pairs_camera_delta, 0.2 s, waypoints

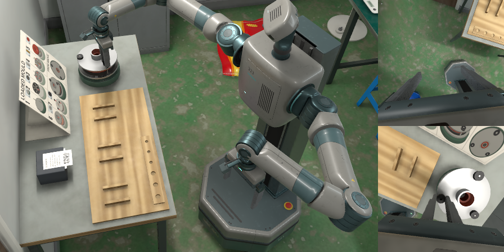R -383 -296 2083, -3 61 79, -50 -69 52, 27. L 171 213 1508, -3 61 79, -60 -64 48, 128. Base. Camera 1608, 3 -61 -79

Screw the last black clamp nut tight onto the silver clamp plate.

R: position x=-1 y=+4 z=+4 grip=-10 | L: position x=+0 y=+0 z=+0 | base forward=+0 left=+0 turn_left=+0.0
